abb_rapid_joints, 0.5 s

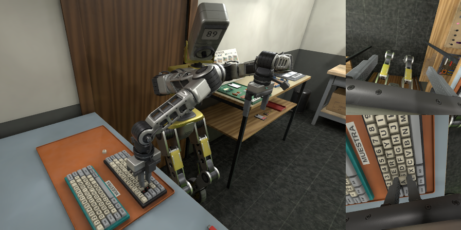R joints 113 -5 116 107 73 62 78, 336 -475 52, 0 0 -100, -16 99 0, 17. L joints 111 16 -84 91 -69 101 -102, 399 14 243, 0 0 -100, 0 -100 0, 110. Torso joints 379. Base. Camera 822 -720 619, -71 52 -47, 57 82 4
T_ROB_R: MoveAbsJ [112.7,-4.5,115.6,106.5,72.7,62.4,78.2], vmax, fine, tool0;
T_ROB_R: g_MoveTo 16.9;
T_ROB_L: MoveAbsJ [110.8,15.9,-83.6,90.8,-69.5,101.2,-101.8], vmax, fine, tool0;
T_ROB_L: g_MoveTo 110.0;
Set_torso [379.2];
Set_base [0.0,0.0,0.0];

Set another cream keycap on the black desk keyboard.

T_ROB_R: MoveAbsJ [111.2,-5.1,116.4,104.6,73.8,62.2,82.4], vmax, fine, tool0;
T_ROB_R: g_MoveTo 11.0;
Set_base [0.2,0.0,0.0];
